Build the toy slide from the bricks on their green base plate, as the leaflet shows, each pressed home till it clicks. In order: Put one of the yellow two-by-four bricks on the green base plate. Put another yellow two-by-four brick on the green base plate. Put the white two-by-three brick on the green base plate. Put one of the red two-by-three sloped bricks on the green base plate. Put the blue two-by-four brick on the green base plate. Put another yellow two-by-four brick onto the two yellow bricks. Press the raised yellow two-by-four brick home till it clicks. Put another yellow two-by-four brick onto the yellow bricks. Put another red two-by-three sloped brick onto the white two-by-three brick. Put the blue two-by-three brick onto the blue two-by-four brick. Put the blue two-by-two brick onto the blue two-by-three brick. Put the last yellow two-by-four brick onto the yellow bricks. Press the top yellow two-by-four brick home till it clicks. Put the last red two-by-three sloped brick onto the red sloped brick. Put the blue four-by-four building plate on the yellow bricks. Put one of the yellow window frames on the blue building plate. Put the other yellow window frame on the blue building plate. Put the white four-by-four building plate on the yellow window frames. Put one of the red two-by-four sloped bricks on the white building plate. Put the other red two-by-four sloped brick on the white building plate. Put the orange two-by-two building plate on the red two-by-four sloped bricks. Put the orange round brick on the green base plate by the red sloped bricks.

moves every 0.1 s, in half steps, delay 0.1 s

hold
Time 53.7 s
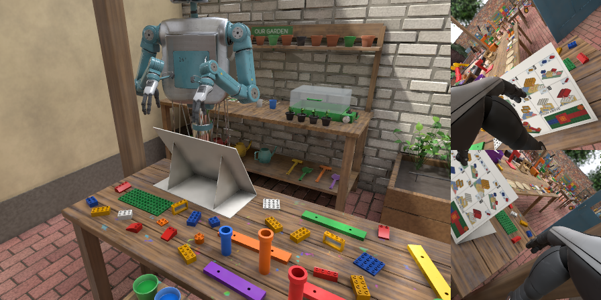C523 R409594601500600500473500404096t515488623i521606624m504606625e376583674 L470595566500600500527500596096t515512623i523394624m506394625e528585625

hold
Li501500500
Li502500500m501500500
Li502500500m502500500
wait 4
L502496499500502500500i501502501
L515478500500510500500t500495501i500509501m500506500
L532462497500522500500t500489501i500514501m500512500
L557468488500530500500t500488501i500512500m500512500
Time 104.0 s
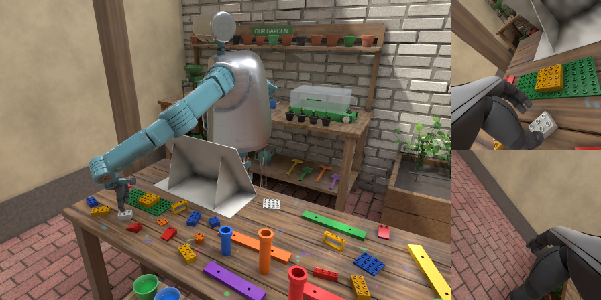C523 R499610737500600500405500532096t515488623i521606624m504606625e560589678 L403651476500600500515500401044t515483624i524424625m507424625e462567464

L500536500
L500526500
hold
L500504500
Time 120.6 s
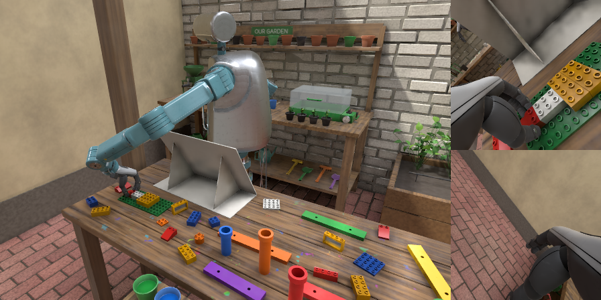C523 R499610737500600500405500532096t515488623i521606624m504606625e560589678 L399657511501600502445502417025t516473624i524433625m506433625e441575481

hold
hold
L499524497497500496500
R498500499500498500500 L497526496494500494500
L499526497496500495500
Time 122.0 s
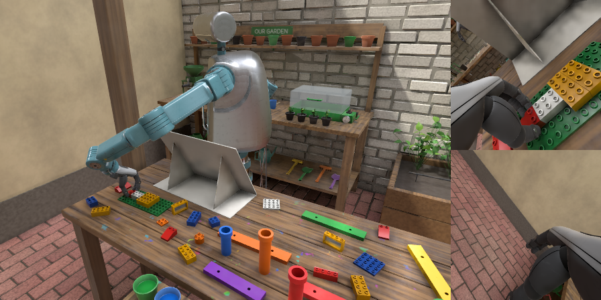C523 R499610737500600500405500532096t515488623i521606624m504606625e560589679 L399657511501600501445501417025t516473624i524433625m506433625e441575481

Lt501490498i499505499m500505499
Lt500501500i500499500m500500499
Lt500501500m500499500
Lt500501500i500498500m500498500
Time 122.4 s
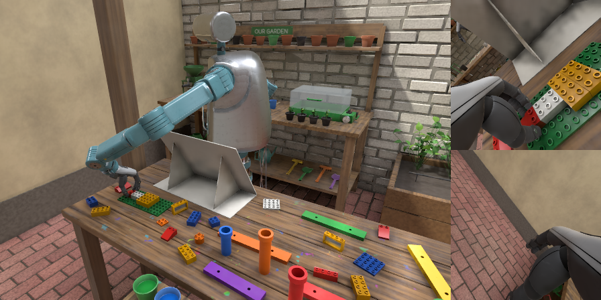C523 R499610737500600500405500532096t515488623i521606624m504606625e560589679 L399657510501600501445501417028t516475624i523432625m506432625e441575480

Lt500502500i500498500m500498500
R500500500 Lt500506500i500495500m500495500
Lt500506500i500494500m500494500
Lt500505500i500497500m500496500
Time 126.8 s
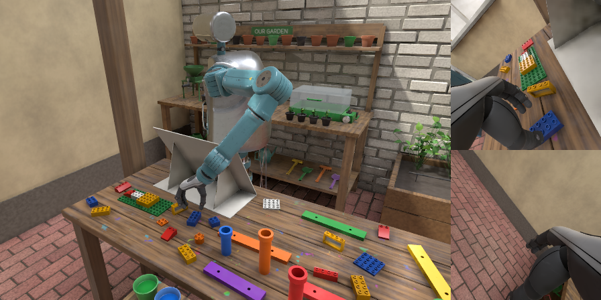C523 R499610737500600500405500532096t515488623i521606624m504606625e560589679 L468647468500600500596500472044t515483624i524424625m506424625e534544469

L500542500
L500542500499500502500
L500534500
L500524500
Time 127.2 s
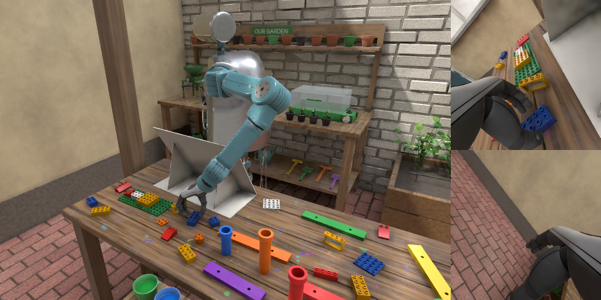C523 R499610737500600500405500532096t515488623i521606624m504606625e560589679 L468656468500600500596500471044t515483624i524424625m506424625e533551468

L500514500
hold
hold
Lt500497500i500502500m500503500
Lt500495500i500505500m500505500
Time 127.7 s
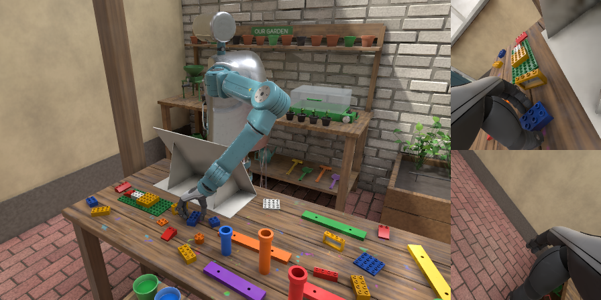C523 R499610737500600500405500532096t515488623i521606624m504606625e560589679 L468658468500600499596500471044t515483624i524424625m506424625e533554468

hold
Lt500496500i500504500m500505500
Lt500497500i500504500m500505500
Lt500497500i500504500m500505500
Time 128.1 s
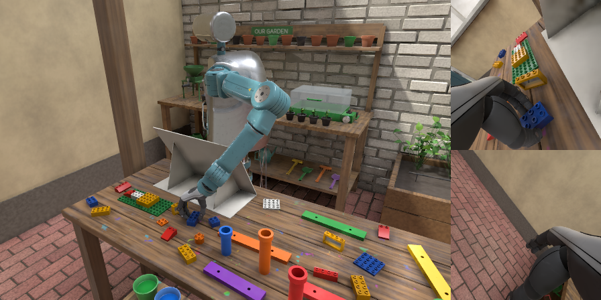C523 R499610737500600500405500532096t515488623i521606624m504606625e560589679 L467658468500600499596500471033t516477624i524429625m506430625e533554468

Lt500497500i500504500m500505500
Lt499502500i500504500m500499500
Lt500494499i500502500m500503499
Lt501479494i499509497m500510496
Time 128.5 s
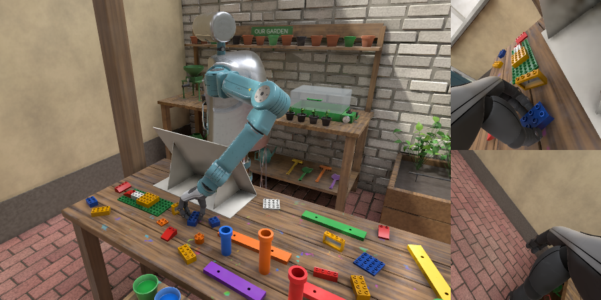C523 R499610737500600500405500532096t515488623i521606624m504606625e560589679 L467658468500600499596500471030t515478624i524433625m506432625e533554468

Lt504465487i498515495m499517493
Lt504462485i498518494m499518492
L500496500500502500500t504463485i498518494m499519492
L500480500500508500500i497519494
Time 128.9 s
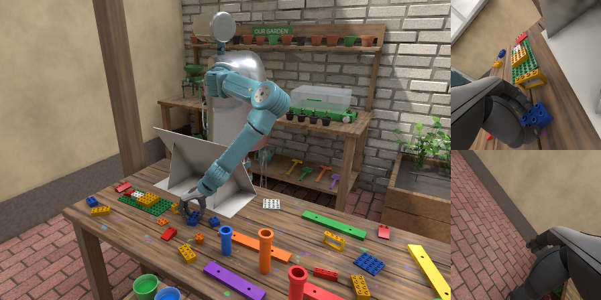C523 R499610737500600500405500532096t515488623i521606624m504606625e560589679 L467658468500600499596500471025t515474624i524434625m506434625e533554468

L499462502500518500500e496468498
L495456502500528500500t504463484
L491460504500534500500
L487466507500538500500
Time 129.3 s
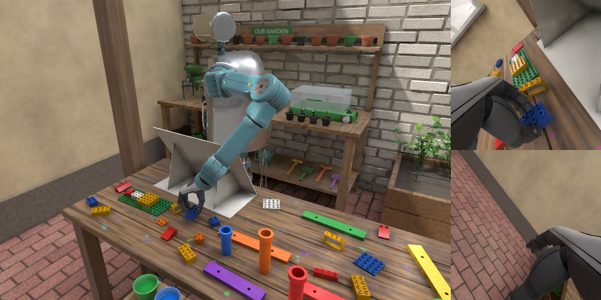C523 R499610737500600500405500532096t515488623i521606624m504606625e560589679 L467651468500600499590500457025t515474624i523434625m507434625e532549467

L483470511500540500500
L477472513500540500500
L474476515500540500500
L473480517501538498500
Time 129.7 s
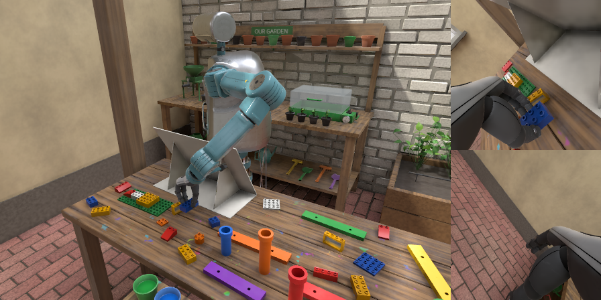C523 R499610737500600500405500532096t515488623i521606624m504606625e560589679 L463645470499600499574500433025t515474624i523434625m507434625e528547465

L470484518501538498500
L470488518500540500500
L467490519500540500500
L467492519500538500500
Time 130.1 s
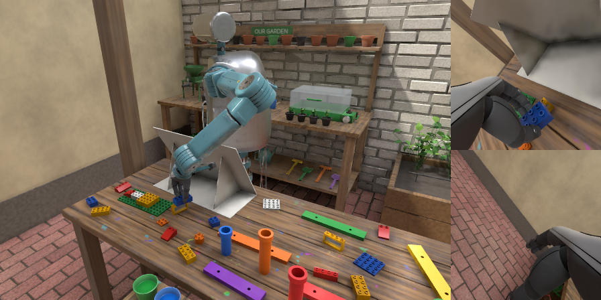C523 R499610737500600500405500532096t515488623i521606624m504606625e560589679 L457641474500600499552500415025t515474624i523434625m507434625e521547462

L467494519500538500500
L466496521500538500500
L466498521500538500500
L466500521500540500500
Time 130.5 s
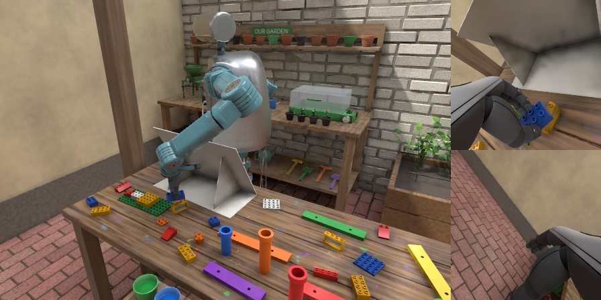C523 R499610737500600500405500532096t515488623i521606624m504606625e560589679 L450640478500600499526500404025t515474624i523434625m507434625e510549458

L467500519500540500500
L467500519500538500500
L468500522500538500500
L466500521500538500500
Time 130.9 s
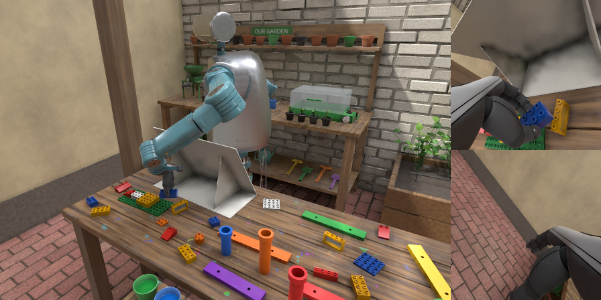C523 R499610737500600500405500532096t515488623i521606624m504606625e560589679 L443640482500600500498500400025t515474624i523434625m507434625e498552456

L466502521500540500500
L467506519500540500500
L470512518500538500500
L475520516500538500500
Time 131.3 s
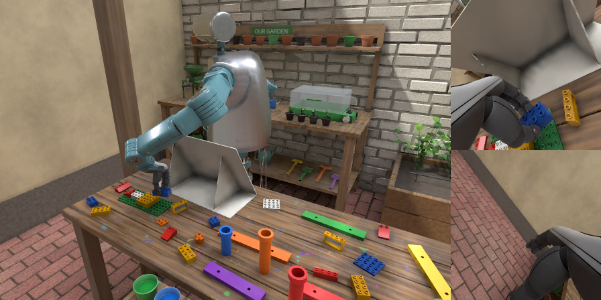C523 R499610737500600500405500532096t515488623i521606624m504606625e560589679 L436641487499600500469500405025t515474624i523434625m507434625e485555456

L480526512500538500500
L487532507500528500500
L496532503500516500500
L500524500500508500500
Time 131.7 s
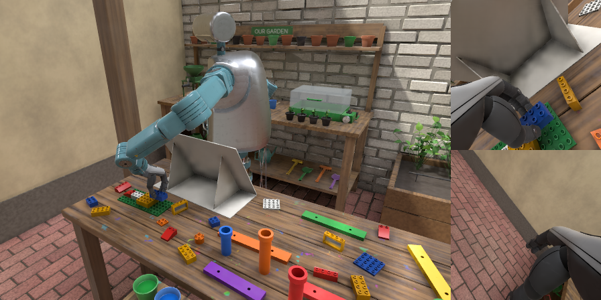C523 R499610737500600500405500532096t515488623i521606624m504606625e560589679 L432647489500600500448500414025t515474624i523434625m507434625e474558458

L500512500
L500504500
hold
L500500500
hold
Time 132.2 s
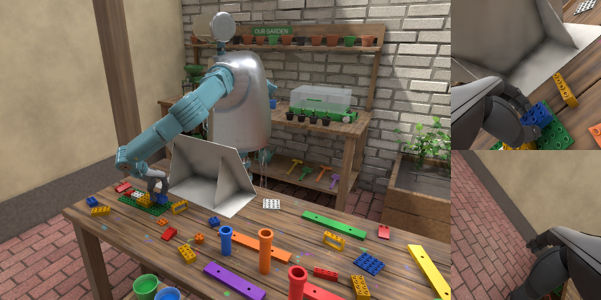C523 R499610737500600500405500532096t515488623i521606624m504606625e560589679 L433649489500600500446500416025t515474624i523434625m507434625e471560459

hold
L500502500500502500500
L500504500501502498500
L502512501
L502518501
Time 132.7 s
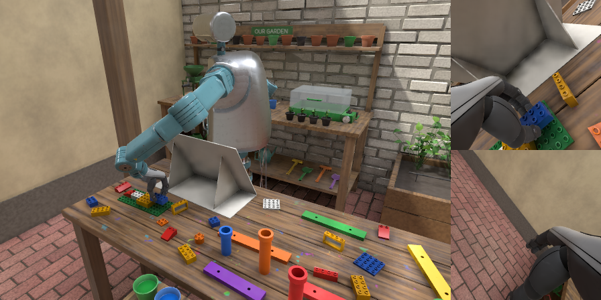C523 R499610737500600500405500532096t515488623i521606624m504606625e560589679 L433650489500600501446501416025t515474624i523434625m507434625e471560459

L500520500
L498518499
L497514501
L499512502
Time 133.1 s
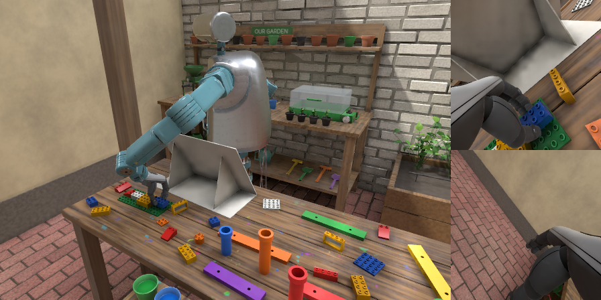C523 R499610737500600500405500532096t515488623i521606624m504606625e560589679 L432654489500600501446501416025t515474624i523434625m507434625e469561460

L500510500
L500508500
L499504502
hold
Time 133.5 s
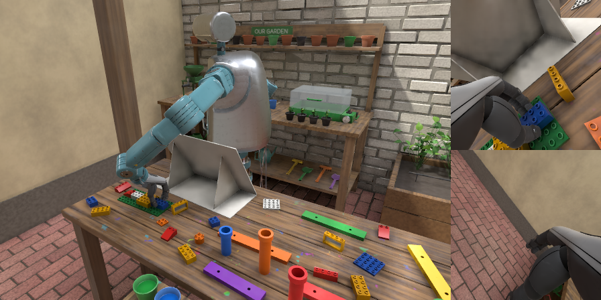C523 R499610737500600500405500532096t515488623i521606624m504606625e560589679 L432656489500600501446501416025t515474624i523434625m507434625e468562461

L502502501
L503502499
L501502498
L499504497
L499508497
L499514497
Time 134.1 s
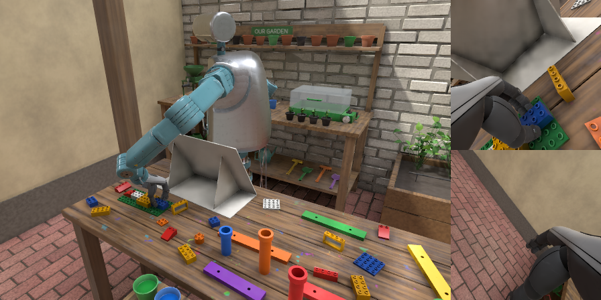C523 R499610737500600500405500532096t515488623i521606624m504606625e560589679 L432656489500600501446501416025t515474624i523434625m507434625e467562461

L499522497
L499526497
L499526497
hold
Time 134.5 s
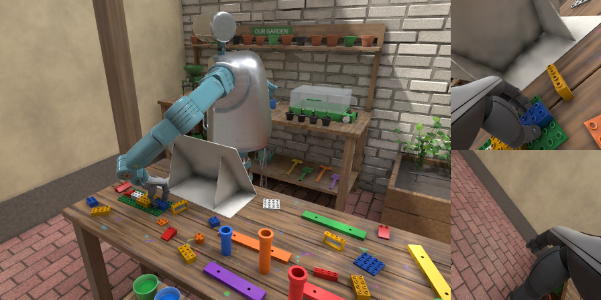C523 R499610737500600500405500532096t515488623i521606624m504606625e560589679 L432657489500600501446501416025t516474624i523434625m507434625e467563461

hold
R497498496499502502500 L500524496501500503500
L498526495503500504500
R498498499 L499526497500500500500
L500524500496500498500
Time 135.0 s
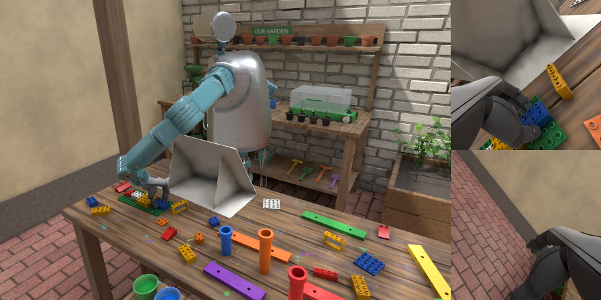C523 R499611737499600499405500532096t515488623i521606624m504606625e560590678 L432657489499600503446502416025t516474624i523434625m507434625e467563461

L498524499496502495500
hold
L499518497498500499500
L500512496499500502500
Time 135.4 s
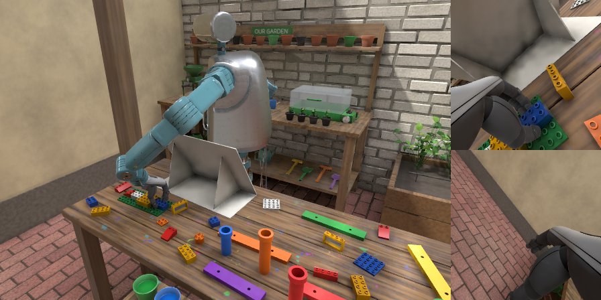C523 R499611737499600499405500532096t515488623i521606624m504606625e560590678 L432657489501600501445502416025t516474624i523434625m507434624e466564461

L500506496501500503500
L499502497t503471490i499514496m499514495
L499502497t501490498i500505499m500505499
Lt500501500i500499500m500500499
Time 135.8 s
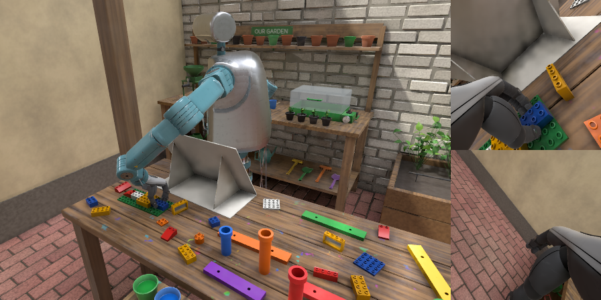C523 R499610737499600500405500532096t515488623i521606624m504606625e560590678 L432657489500600502445501416025t516474624i523434625m507434625e467563461

Lt500501500m500499500
Lt500501500i499498500m500499500
Lt500501500i500498500m500498500
Lt500505500i500495500m500495500
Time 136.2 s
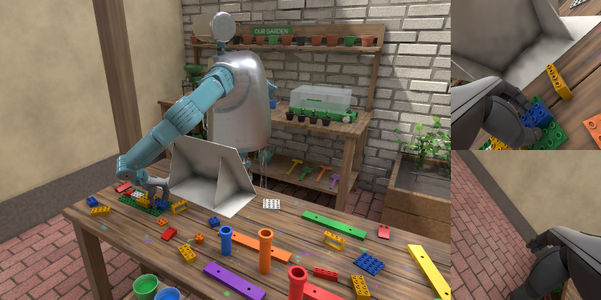C523 R499610737500600500405500532096t515488623i521606624m504606625e560590679 L432657489500600501445501416030t516477624i523431626m507432625e467563461

Lt500505500i500495500m499493500
Lt500503500i500497500m499496500
hold
L500496500i501500500
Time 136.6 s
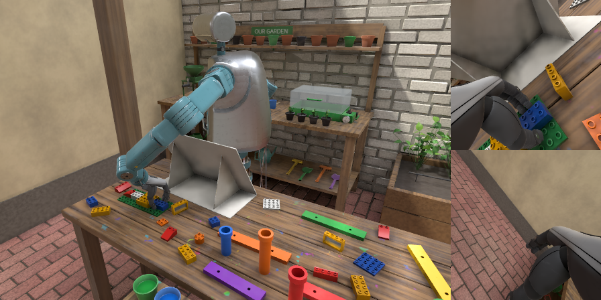C523 R499610737500600500405500532096t515488623i521606624m504606625e560590678 L432657489500600501445501416040t516481624i523427626m506426625e467563461

L500476500t500499500
L500454500
L500434500
L500420500t499503500i500496499m500497500
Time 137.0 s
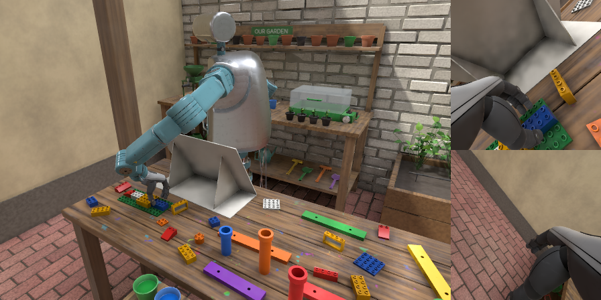C523 R499610737499600500405500532096t515488623i521606624m504606625e560590678 L432651489500600501445501416039t516480624i524427626m506426625e469561460

L500412500498500499500t499509500i500491499m500492500
L499408502t500514500i500486500m500486500
L499410502t500515500i500485500m500485500
L500416500t500511500
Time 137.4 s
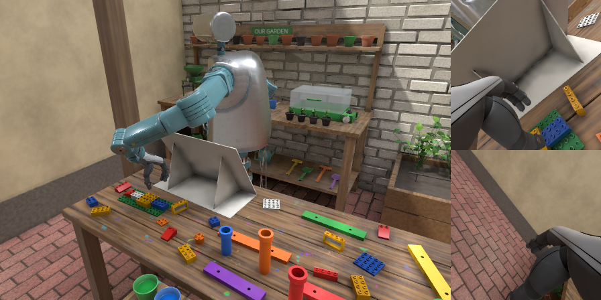C523 R499610737499600500405500532096t515488623i521606624m504606625e560590678 L432632489500600500445500416060t515491624i524415625m506415625e477556457

L500426500500500500500i500495500
L500440500
L500464500
hold
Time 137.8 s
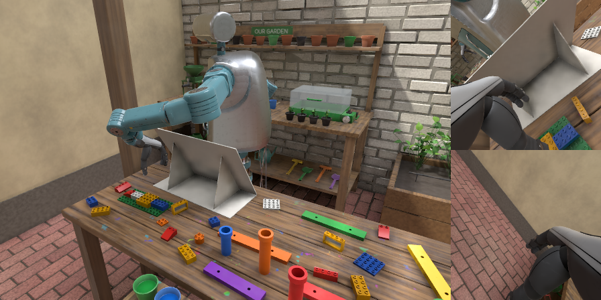C523 R499610737499600500405500532096t515488623i521606624m504606625e560590678 L432618489499600500445500416076t515499624i524408625m506408625e482554456

hold
hold
hold
B499500500
B496503501
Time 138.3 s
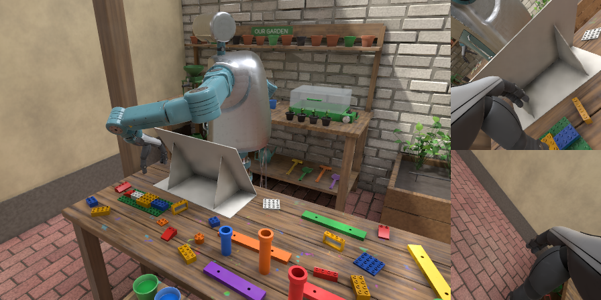C523 R499610737500600500405500532096t515488623i521606624m504606625e560590678 L432617489500600500445500416076t515499624i524408625m506408625e482553456

B490507504
B483511506
B475515508
B468520511
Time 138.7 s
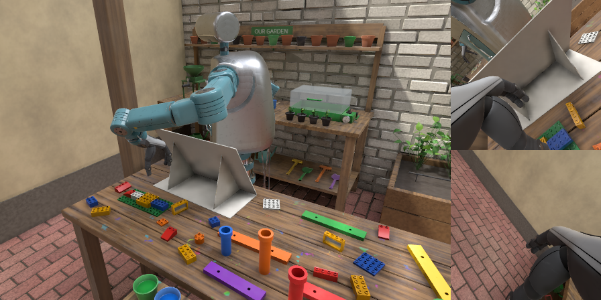C523 R502610733500600500405500531096t515488623i521606624m504606625e563590676 L438617484500600500446500416076t515499624i524408625m506408625e487553453

B462523513
B457527515
B452530516
B448532518
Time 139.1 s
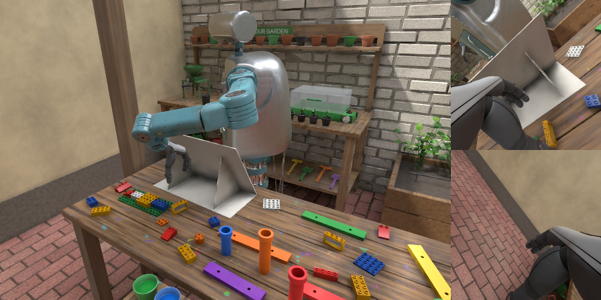C523 R512610721500600499404500527096t515488623i521606624m504606625e575590667 L460617469500600500450500414076t515499624i524408625m506408625e508553442

B445533519
B442535520
B441536520
R501500498 B440537521
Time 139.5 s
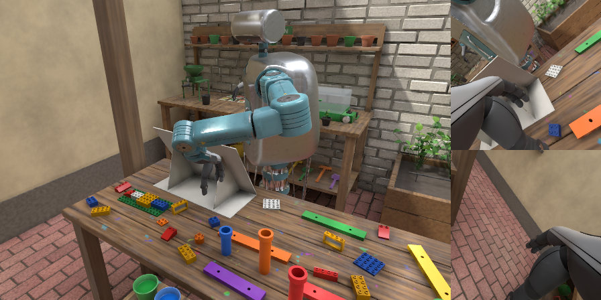C523 R529610704500600500402500521096t515488623i521606624m504606625e594590655 L491617450500600500455500411076t515499624i524408625m506408625e539553426

B441536521
B442535520
B444534519
B447533518
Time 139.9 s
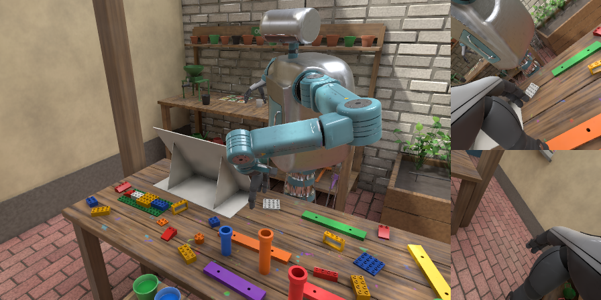C523 R547610687500600500401500515096t515488623i521606624m504606625e615590642 L524617432500600500461500408076t515499624i524408625m506408625e575553410

B451530517
B456527515
B461524513
B467520511
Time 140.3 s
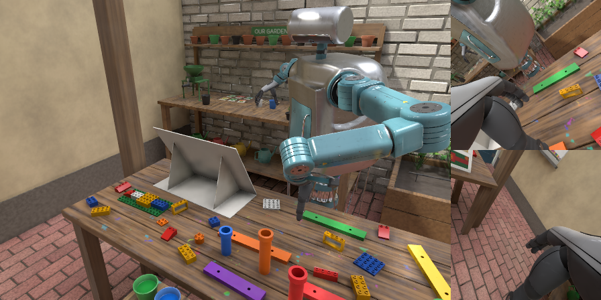C523 R562610675500600500401500510096t515488623i521606624m504606625e633590633 L553617419500600500465500406076t515499624i524408625m506408625e605553399

B474516509
B481512507
B488508504
B495504502
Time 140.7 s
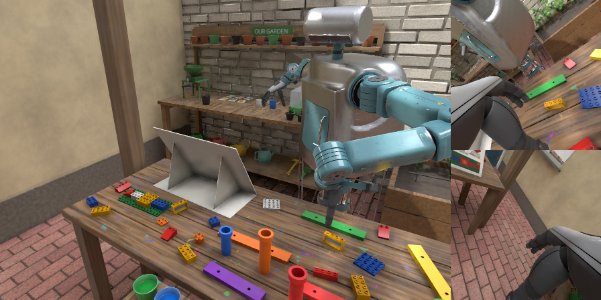C523 R570610669500600500400500508096t515488623i521606624m504606625e643590628 L567617412500600500468500405076t515499624i524408625m506408625e622553394

hold
hold
hold
hold
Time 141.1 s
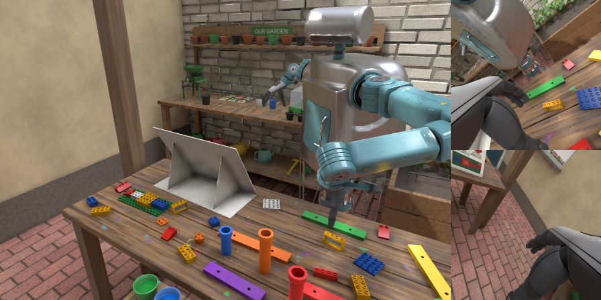C523 R570610669500600499400500508096t515488623i521606624m504606625e644590627 L568617412500600500468500405076t515499624i524408625m506408625e624553393

L511484485500498500500
L523472469500494500500
L539486446500490500500
L551514430500488500500
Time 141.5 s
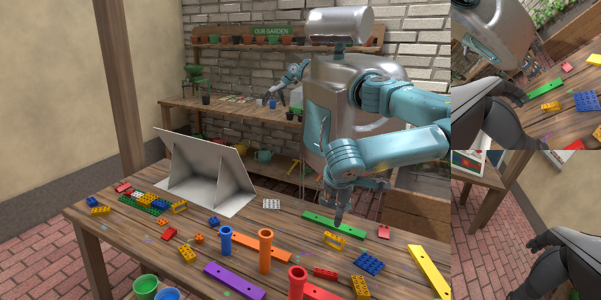C523 R570610669500600499400500508096t515488623i521606624m504606625e644590627 L571614408500600500471500404076t515499624i524408625m506408625e627553393

L553544427500488500500
L547566437500488500500
L535584453499490499500
L524594468499490499500
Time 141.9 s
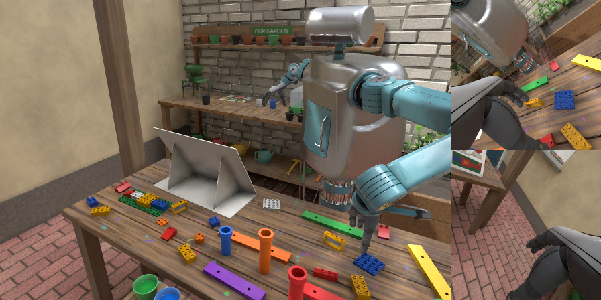C523 R570610668500600499400500508096t515488623i521606624m504606625e644590627 L581624394500600501479501402076t515499624i524408625m506408625e633552395

L515590481499490499500
L508580491497490500500
L503562497499494501500
L501546499
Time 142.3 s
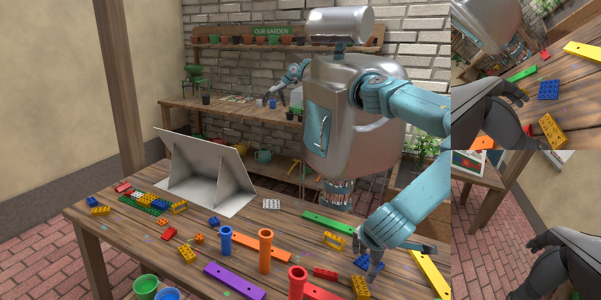C523 R570610668500600499400500508096t515488623i521606624m504606625e644590627 L584642390500600500486500401076t515499624i524408625m506408625e628554394

L500526500
L500512500
L500504500
hold
